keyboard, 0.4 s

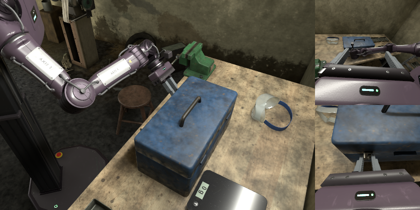R 70 655 764, 58 69 -44, -52 -11 -85, 22. L -192 285 960, 48 35 -80, -81 -16 -56, 110. Camera 786, 0 69 73, 100 1 0

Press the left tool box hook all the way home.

R> a2 s4 i4 l3 x12 L> s1
